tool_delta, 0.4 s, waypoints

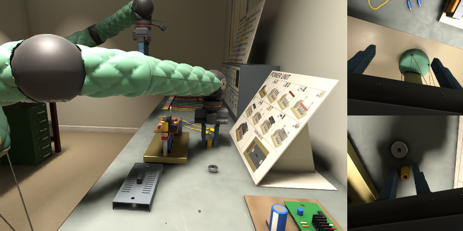R 130 287 770, 0 100 0, 100 0 -9, 30. L -128 2 1031, 0 100 0, -4 0 -100, 110. Camera 1107, 0 24 97, 100 -1 0

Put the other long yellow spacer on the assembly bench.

R500501470 L500500500500500500500
